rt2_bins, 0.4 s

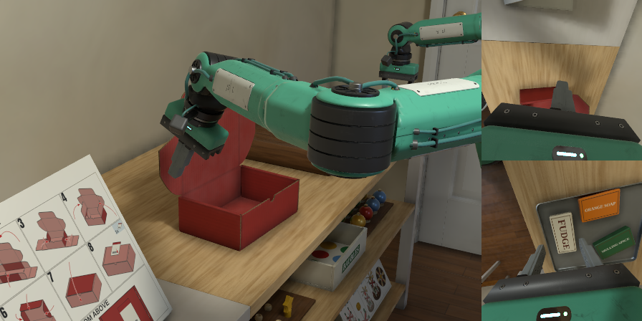R 482 -731 84, 0 0 -100, 100 -5 0, 64. L 627 379 203, 43 -6 -90, 90 -12 43, 0. Base. Camera 19 1403 664, 40 -85 -35, -90 -43 2

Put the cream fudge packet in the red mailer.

0 131 128 110 129 127 129 108 128 128 128 128 128 128 255 128 128 128
